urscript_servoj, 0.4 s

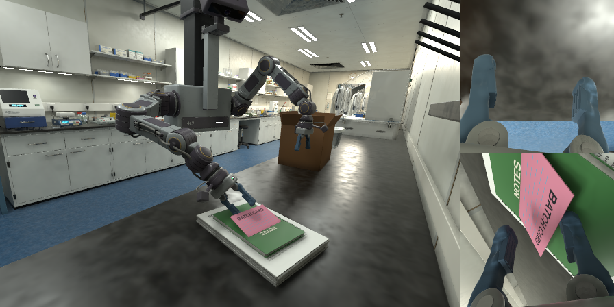R joints 78 44 87 76 29 1 -6, 576 -194 77, 61 42 -67, -55 -38 -75, 40. L joints 144 6 -15 102 -6 -42 -11, 409 314 163, 0 0 -100, 0 -100 0, 72. Torso joints 461. Base. Camera 983 -575 356, -76 61 -23, 62 78 4
servoj([1.3683, 0.7660, 1.5147, 1.3203, 0.5032, 0.0184, -0.1089]) # right
rq_move(112) # right
servoj([2.5073, 0.0962, -0.2571, 1.7756, -0.1012, -0.7268, -0.1964]) # left
rq_move(0) # left
set_torso([0.461])
set_base([0.000, 0.000, 0.0000])

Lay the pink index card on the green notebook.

servoj([1.3661, 0.8082, 1.5127, 1.3726, 0.5020, 0.0296, -0.1067]) # right
set_base([0.000, 0.000, -0.0002])
